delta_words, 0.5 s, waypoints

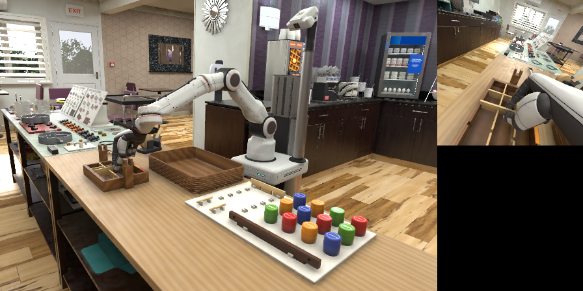R -418 415 1184, -28 95 -14, -56 -5 82, 0, tips 22 55 176, 23 76 178, 9 64 89, -14 61 79, -31 59 72. Base. Camera 1248, 1 25 97, 100 -3 0

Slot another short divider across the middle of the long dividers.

R left 2 open 1t501513495i502487495m500499500r499500500l501499501 B500499500
